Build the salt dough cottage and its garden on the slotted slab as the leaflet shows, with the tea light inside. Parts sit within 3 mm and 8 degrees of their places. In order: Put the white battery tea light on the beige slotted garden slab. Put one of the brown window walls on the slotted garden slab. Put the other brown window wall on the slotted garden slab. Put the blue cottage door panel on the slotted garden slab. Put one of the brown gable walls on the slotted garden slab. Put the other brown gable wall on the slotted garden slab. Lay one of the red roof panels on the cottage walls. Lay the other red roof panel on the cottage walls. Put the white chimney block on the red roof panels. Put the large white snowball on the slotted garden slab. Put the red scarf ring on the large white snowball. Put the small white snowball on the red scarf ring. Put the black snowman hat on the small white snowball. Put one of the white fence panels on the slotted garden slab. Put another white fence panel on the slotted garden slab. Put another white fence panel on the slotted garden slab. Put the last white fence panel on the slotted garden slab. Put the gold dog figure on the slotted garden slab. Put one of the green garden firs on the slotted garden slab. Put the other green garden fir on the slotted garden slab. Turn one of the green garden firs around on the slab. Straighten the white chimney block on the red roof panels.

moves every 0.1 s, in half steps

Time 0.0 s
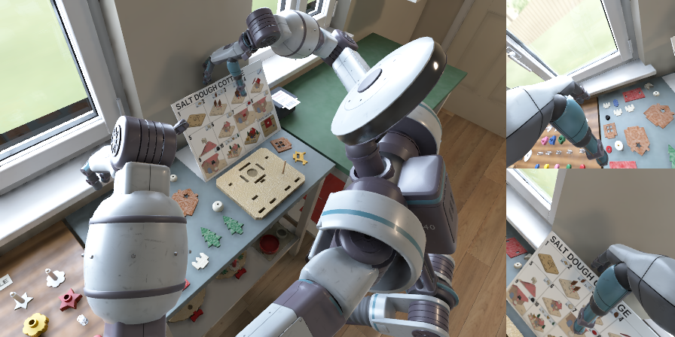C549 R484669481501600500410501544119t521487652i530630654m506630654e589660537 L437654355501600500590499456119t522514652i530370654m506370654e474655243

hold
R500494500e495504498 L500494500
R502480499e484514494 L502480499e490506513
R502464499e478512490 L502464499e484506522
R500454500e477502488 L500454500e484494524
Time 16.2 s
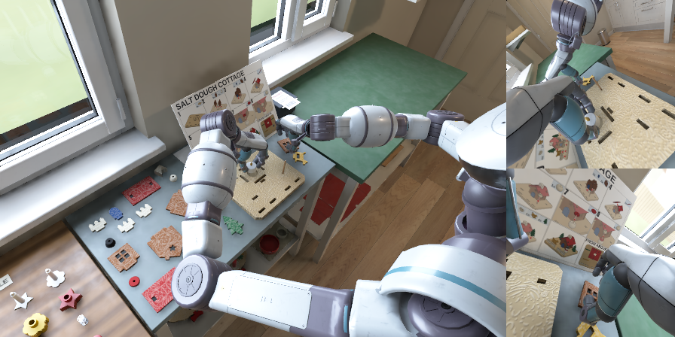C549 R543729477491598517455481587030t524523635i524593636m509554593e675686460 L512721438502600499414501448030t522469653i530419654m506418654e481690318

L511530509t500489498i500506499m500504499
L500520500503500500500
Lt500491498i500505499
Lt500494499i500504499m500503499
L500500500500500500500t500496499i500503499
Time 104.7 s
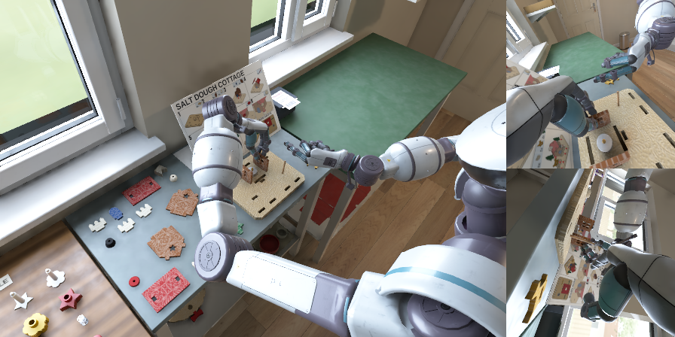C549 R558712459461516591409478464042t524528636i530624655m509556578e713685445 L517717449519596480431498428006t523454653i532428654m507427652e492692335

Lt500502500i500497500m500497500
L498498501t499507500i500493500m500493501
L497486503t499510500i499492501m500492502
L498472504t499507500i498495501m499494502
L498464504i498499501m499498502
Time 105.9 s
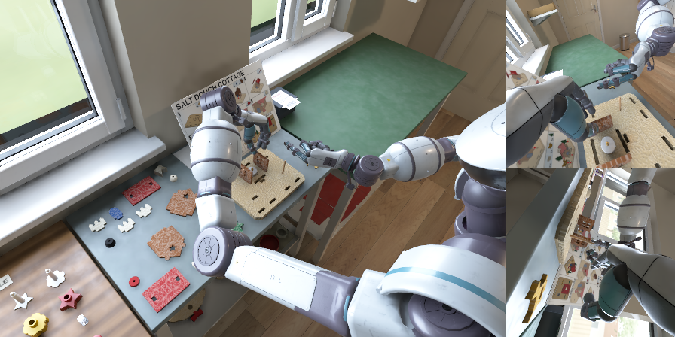C549 R558712459461516591409478464042t524528636i530624655m509556578e713685444 L517709450519596480431498428022t522463653i530421655m506421654e491689337

Lt499520503i497476503m501518483
Lt500534502i494460501m502525461
Lt501543498i494459497m502517452
Lt501532496i494473495m502506459
Lt501519496i497488496
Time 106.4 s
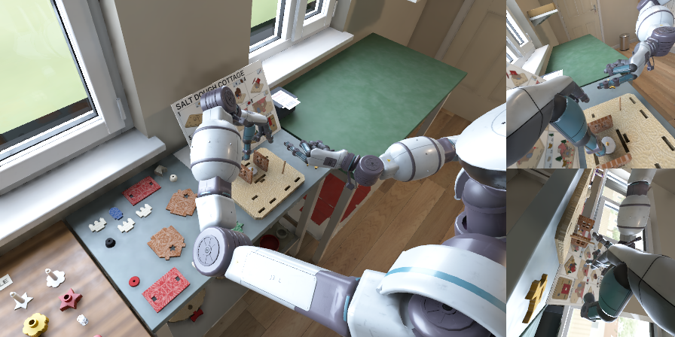C549 R558712459461516591409478464042t524528636i530624655m509556578e713685444 L517709450519596480431498428076t521506654i523375655m508446603e491689337

Lm500501491
Lt500503499m500501496
Lm500500498
hold
hold
L491490489500498500500t500493502i500508502
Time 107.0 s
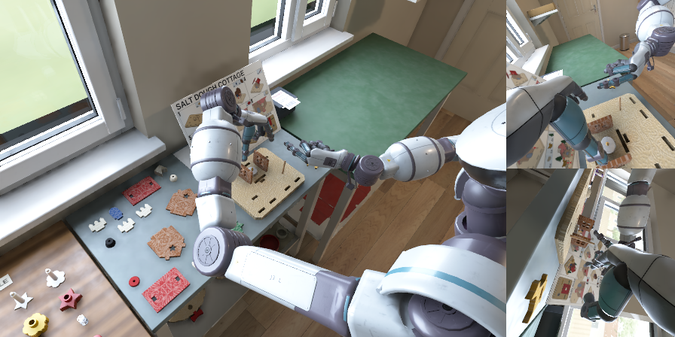C549 R558712459461516591409478464042t524528636i530624655m509556578e713685445 L517709450519596480431498428085t522514652i522371653m509445593e491689337

L476478478500496503500t500489502i500512502
L454470461500492503500t500487501i500514501e467486460
L435470450501490504500t500488500i500512500
L418486443500486506500t499490500i499510500
L411502444498486507500t499490500i499510500
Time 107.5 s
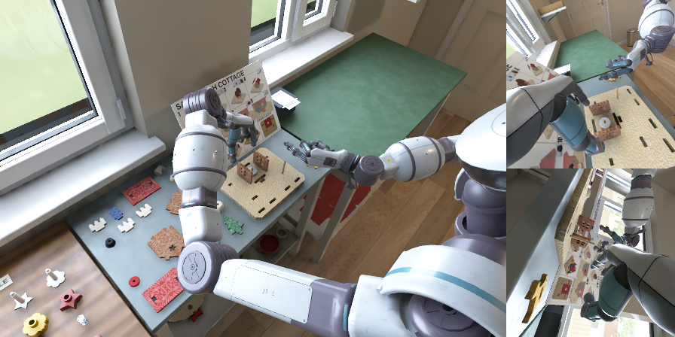C549 R558712459461516590409478464042t524528636i530624655m509556578e713685445 L501704439516597482438496421057t521496653i522391655m509445593e483687326

L407514445498486507500t500490499i500511494
L405516449498486507500t501490493i502511488
L405518449498486507500t502489486i503510483
L404516448496486508500t502490483i501503492e475488445
L405518446496486508500t502495489i501502494e476486444
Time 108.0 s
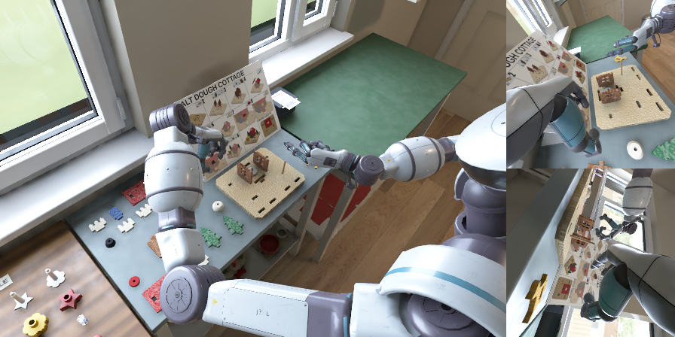C549 R558712459461516590409478464042t524528636i530624655m509556578e713685445 L479708427513597482448491415033t523480641i524406639m509445593e477686311

L405516446499486508500t501496494i501503496
L407518448499486508500t500499498i500501497
L407518448499486508500
L405516449498486510500
L404516448498486510500
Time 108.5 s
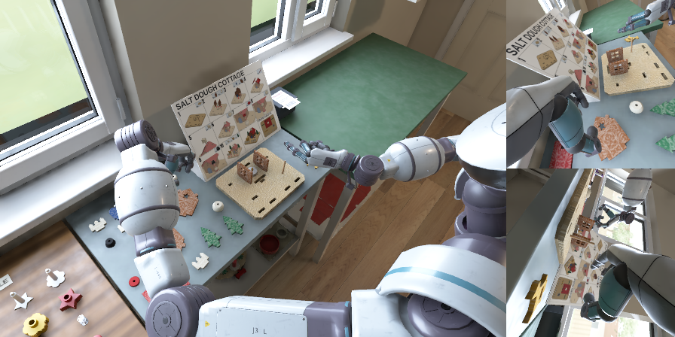C549 R558712459461516591409478464042t524528636i530624655m509556578e713685445 L452713412508598482461487409030t524477635i524407636m509445593e473683299

L405516449498486507500
L405518446498486507500e488484463
L407516448499486508500e487482466
L405516446498486510500e488484471
L407518448498486510500e492488478
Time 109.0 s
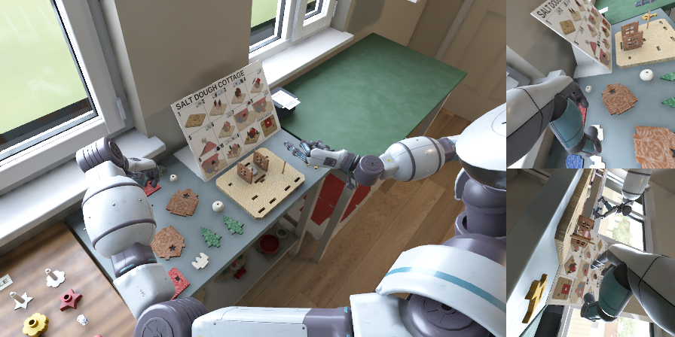C549 R558712459461516591409478464042t524528636i530624655m509556578e713685445 L427717399505598481474483405030t524477635i524407636m509445593e470680290

L405518449498486510500e492486481
L405516449499486508500e491484484
L408518450499486508500e493484488
L417524455499488508500
L432530463499490508500
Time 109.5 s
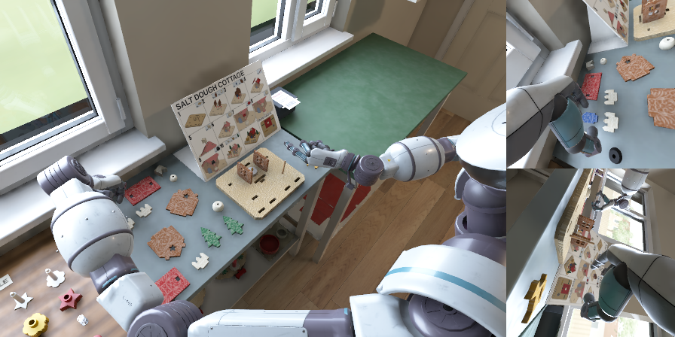C549 R558711459461516591409478464042t524528636i530624655m509556578e713685445 L405722387501598481486481403030t524477635i524407636m509445593e468676287

L462534480
L486530493
L501518502
L501506502498500501500
hold
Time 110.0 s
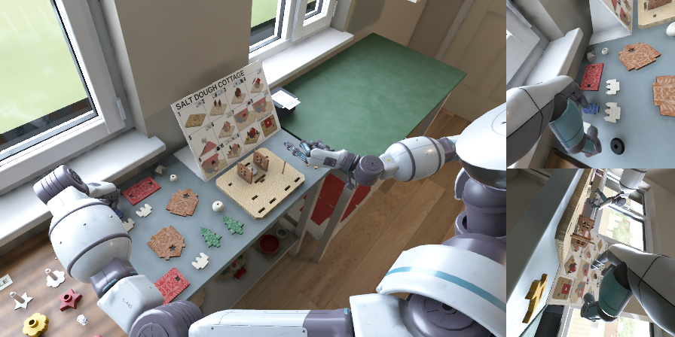C549 R558712459461516591409478464042t524528636i530624655m509556578e713685444 L400728384499598480488480403030t524477635i524407636m509445593e468677287

hold
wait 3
L500506500500504500500
L499512498500506500500
L497520500500510500500
L496524498500514500500
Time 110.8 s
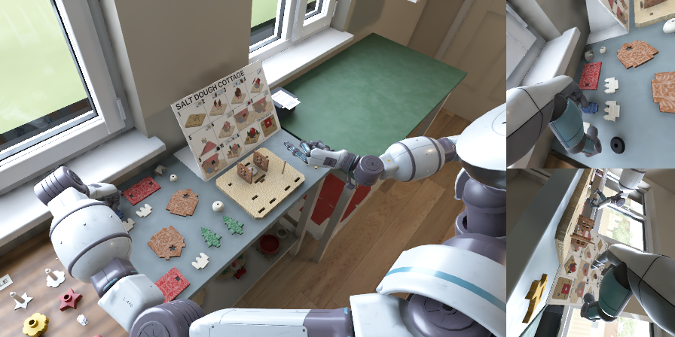C549 R558712459461516591409478464042t524528636i530624655m509556578e713685444 L400729384499598480485480403030t524477635i524407636m509445593e469677288

L497524500
L500520500500504500500
L500514500
L502510499
L509510495i500499501
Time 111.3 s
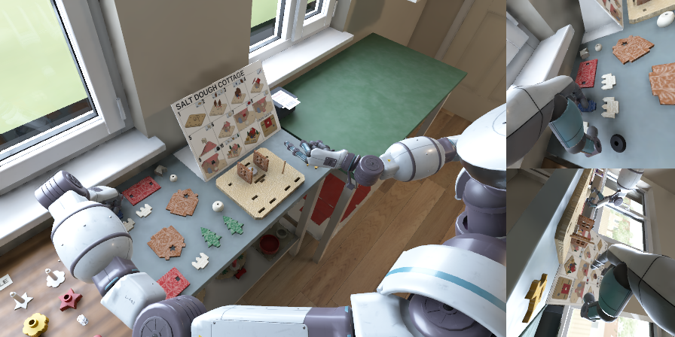C549 R558711459461516591409478464042t524528636i530624655m509556578e713685444 L399733384498598481480481404029t524477635i524408635m509445593e469678290

L516510491i499498502
L517508489
L514508491
Li499496502
Li499496502
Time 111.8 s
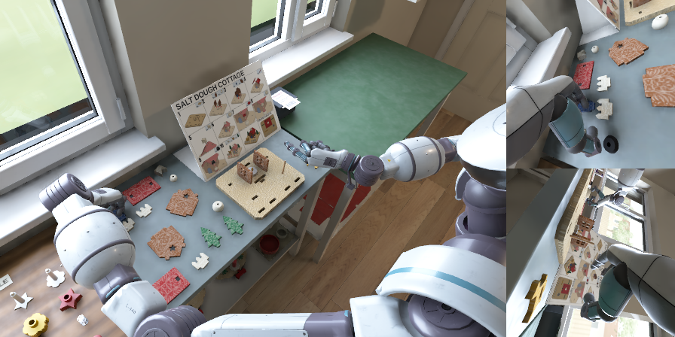C549 R558711459461516591409478464042t524528636i530624655m509556578e713685444 L403733383497598481480481404029t524477635i524408636m509445593e469680286

Li499496503
hold
Lt500499498i500499500
L502504499t500495498i500503499
L500496500498502501500t500495499m500500499
L501484502501506502500t501487497i502512496m500501496
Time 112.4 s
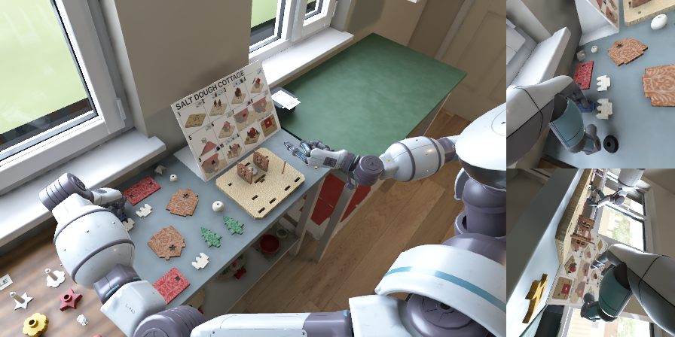C549 R557712459461516591409478464042t524528636i530624655m509556578e713685444 L402733383497598481479481404024t524472633i525411635m509445593e469680286

L502476506505512503500t502480494i503519492
L505482509510520505500t502484495i503516494m500500496
L505492512514526507500t499508502i498492503m500499503
L506500513516530507500m500500503
L506504516516530507500t499514504m500500503
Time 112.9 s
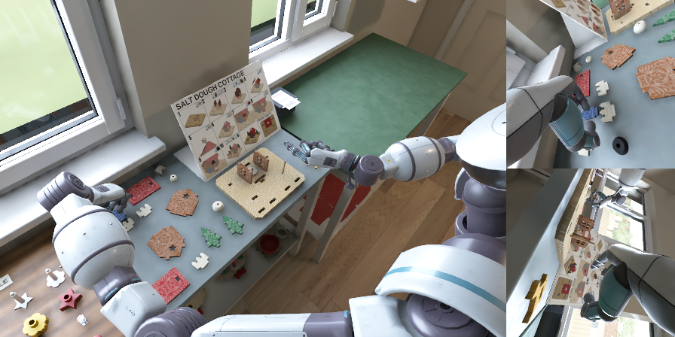C549 R558712459461516591409478464042t524528636i530624655m509556578e713685444 L403730386489599494460490409018t524469632i525414634m509446592e470680285

L507506515516532507500i499495501m500500501
L507504515516532507500
L506502513516532507500m500500501e501502502
L503502513516530507500
L502502509512522505500
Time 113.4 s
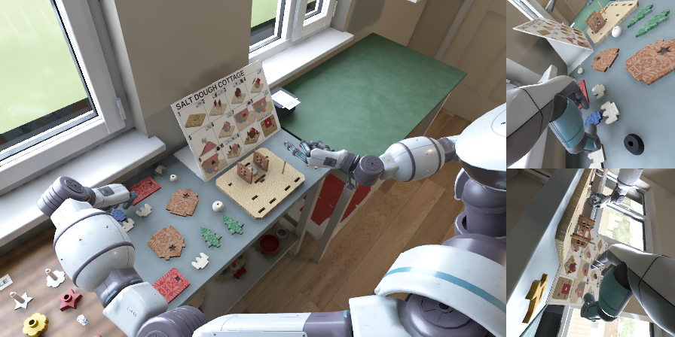C549 R558712459461516591409478464042t524528636i530624655m509556578e713685445 L405731390483598512437499423022t524472633i525411635m509446593e470682286

L502502506508514504500
L501502504504508502500
hold
hold
hold
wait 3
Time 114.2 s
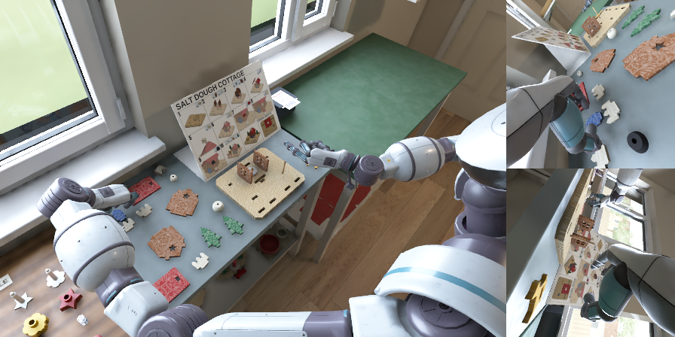C549 R558712459461516591409478464042t524528636i530624655m509556578e713685445 L405731391483597516433500426022t524472633i525411635m509446593e471683287

L502504499500496500500
L500510497500494500500
L500518497
L500522497500498500500
L500524500
